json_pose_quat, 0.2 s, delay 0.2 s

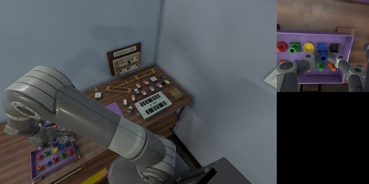R 480 387 69, 0 -5 -100, -4 -100 5, 12, tips 0 -18 176, 30 100 175, 0 17 178, -30 95 176. Base. Camera 5 114 843, 54 -36 -76, -55 -83 0
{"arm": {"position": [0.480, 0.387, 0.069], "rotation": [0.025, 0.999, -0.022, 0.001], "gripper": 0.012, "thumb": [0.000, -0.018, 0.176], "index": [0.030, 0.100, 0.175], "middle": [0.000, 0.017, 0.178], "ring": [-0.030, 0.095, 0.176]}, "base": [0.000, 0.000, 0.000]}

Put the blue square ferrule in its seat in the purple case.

{"arm": {"position": [0.481, 0.388, 0.042], "rotation": [0.033, 0.999, -0.027, 0.001], "gripper": 0.000, "thumb": [0.000, -0.009, 0.172], "middle": [0.000, 0.002, 0.172]}}
